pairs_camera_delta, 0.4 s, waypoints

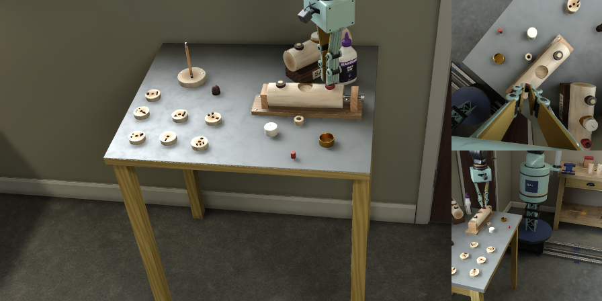R 277 -205 1705, 12 75 65, -39 -57 73, 11. Camera 1109, -12 -75 -65

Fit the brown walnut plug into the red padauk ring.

position x=+1 y=+5 z=+4 rotation rx=+2.0 ry=+12.8 rz=+11.0 grip=-11
